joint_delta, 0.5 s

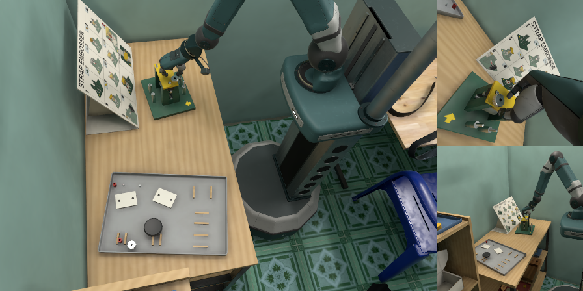R joints 25 30 129 -19 -24, 498 -201 156, -2 -26 -97, 100 -9 0, 16, tips 15 25 124, 15 69 126, 7 43 74. Torso joints 719. Base. Camera 580 617 1083, -17 -46 -87, -97 21 8

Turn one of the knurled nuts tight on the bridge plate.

R486476553471498499t502501500i500498500m500500500 B500500500
